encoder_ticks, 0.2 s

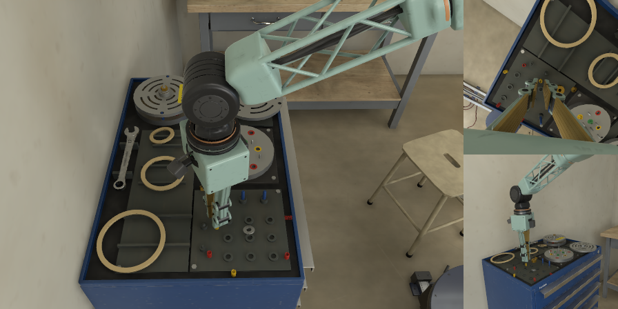R joints 0 53 65 -1 62 -24, 1015 4 58, 0 -1 -100, 42 -91 1, 17. Torso joints 163. Camera 991 469 763, -1 -67 -74, -100 1 0
2042,2656,2782,2038,2755,1774,17,163

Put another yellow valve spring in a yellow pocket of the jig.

2045,2657,2787,2047,2745,1767,17,163
